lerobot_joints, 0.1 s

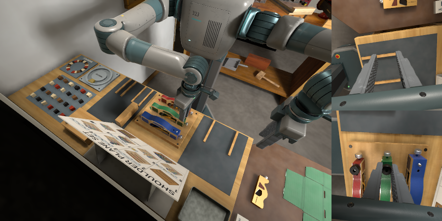R joints 91 3 -90 99 -89 89 -168, 504 107 93, 0 0 -100, 99 -12 0, 19. L joints 112 70 -104 118 -80 93 -44, 492 407 169, 0 0 -100, 100 -2 0, 40. Torso joints 716. Base. Camera 870 210 649, -51 -28 -81, -51 86 3
{"right_j1.pos": 91.1, "right_j2.pos": 3.4, "right_j3.pos": -90.5, "right_j4.pos": 98.8, "right_j5.pos": -88.9, "right_j6.pos": 89.4, "right_j7.pos": -167.6, "right_grip.pos": 15, "left_j1.pos": 112.3, "left_j2.pos": 70.0, "left_j3.pos": -103.9, "left_j4.pos": 118.1, "left_j5.pos": -80.1, "left_j6.pos": 92.6, "left_j7.pos": -43.6, "left_grip.pos": 31, "t1.pos": 716.4, "forward.pos": 0.0, "left.pos": 0.0, "turn_left.pos": 0.0}

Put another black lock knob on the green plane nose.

{"right_j1.pos": 91.0, "right_j2.pos": 3.3, "right_j3.pos": -90.6, "right_j4.pos": 98.7, "right_j5.pos": -89.1, "right_j6.pos": 89.3, "right_j7.pos": -167.6, "right_grip.pos": 0, "left_j1.pos": 112.3, "left_j2.pos": 70.0, "left_j3.pos": -103.9, "left_j4.pos": 118.1, "left_j5.pos": -80.1, "left_j6.pos": 92.6, "left_j7.pos": -43.6, "left_grip.pos": 31, "t1.pos": 716.5, "forward.pos": 0.1, "left.pos": -0.1, "turn_left.pos": 0.0}
